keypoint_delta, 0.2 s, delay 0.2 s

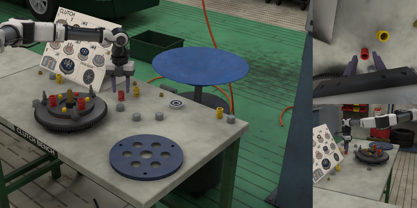R -135 772 1537, 0 100 -1, 100 0 -8, 44. Base. Camera 820, 1 48 88, 100 -1 0

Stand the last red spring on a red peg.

R500523500
